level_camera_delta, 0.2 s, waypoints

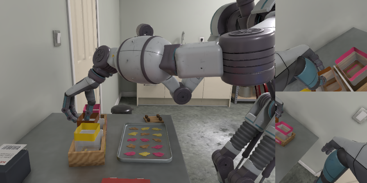R -75 209 1194, 0 100 0, -99 0 -10, 119, tips 21 -14 152, 30 130 154, 6 130 155. L -218 311 795, 0 100 0, 100 0 -2, 21, tips 21 -37 153, 30 -79 155, 6 -79 154. Base. Camera 418, 0 26 97, 100 0 0

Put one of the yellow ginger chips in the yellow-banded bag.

R500500500 L500480500500500500501t500501500i500500500m500499500 B500500500
